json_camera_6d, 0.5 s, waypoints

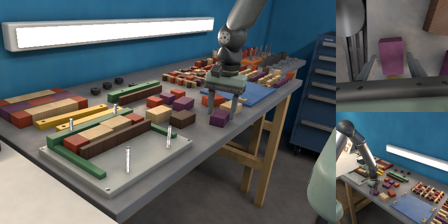R 159 2 860, -7 92 38, -90 -22 38, 57. Base. Camera 351, 7 -92 -38
{"arm": {"position": [0.159, 0.002, 0.860], "rotation": [-0.438, 0.312, -0.843, -0.896, -0.223, 0.383], "gripper": 0.057}, "base": [0.000, 0.000, 0.000]}

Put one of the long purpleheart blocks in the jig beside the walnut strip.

{"arm": {"position": [0.160, 0.007, 0.861], "rotation": [-0.438, 0.313, -0.843, -0.896, -0.225, 0.382], "gripper": 0.057}, "base": [0.000, 0.000, 0.000]}
